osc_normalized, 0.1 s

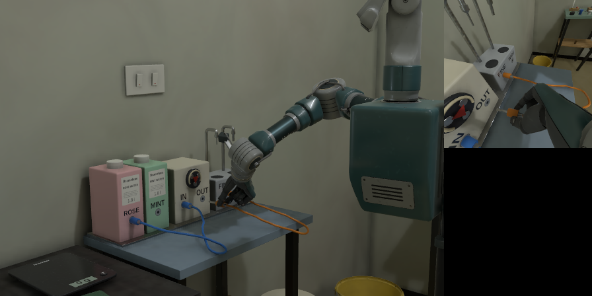R 606 -121 65, 61 17 -77, -3 -97 -24, 4, tips 14 34 125, 15 61 126, 6 45 63, -10 43 56, -22 42 50. Base. Camera -348 1140 511, 59 -78 -18, -80 -60 -1

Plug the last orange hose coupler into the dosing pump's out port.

[0.016, -0.006, 0.004, 0.007, -0.002, -0.017, 1.00, 0.000, 0.000, 0.000, 0.000, 0.000, 0.000, 0.000, 0.000, 0.000, 0.000, 0.000, 0.000, 0.000, 0.000, 0.000, 0.000, 0.000, 0.000]
